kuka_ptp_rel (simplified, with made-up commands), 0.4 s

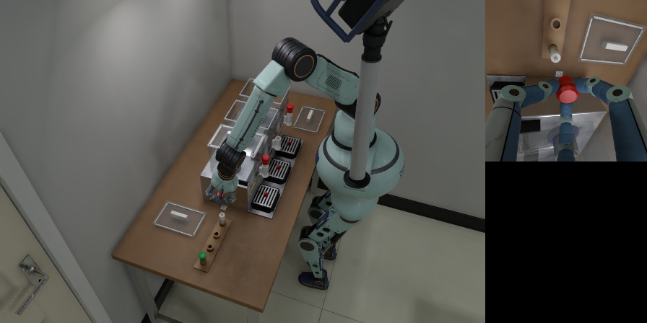R joints -52 39 102 -32 35 98, 363 380 906, 23 -8 -97, 91 -33 25, 24, tips 0 -18 146, 18 11 146, -18 10 146. Torso joints 308. Base. Camera -76 1237 2078, 26 -64 -72, -93 -36 -2

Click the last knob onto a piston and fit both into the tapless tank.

PTP_REL {A1 -0.23, A2 5.98, A3 -0.96, A4 -4.52, A5 -4.06, A6 5.57}
GRIP(8.8)
